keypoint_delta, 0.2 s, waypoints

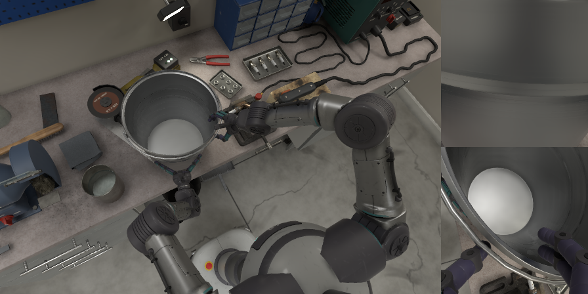R 59 687 333, -55 81 22, -31 -44 84, 36, tips 0 -24 96, 8 23 97, -8 23 97. L -46 829 291, -21 9 97, 98 0 21, 83, tips 0 69 83, 8 -71 82, -8 -69 84. Camera 947, 10 92 37, 99 -11 0

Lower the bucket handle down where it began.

R486512493517505515508505499t500500501i500500500m500500500 L500500501t500499501i500501501m500501501
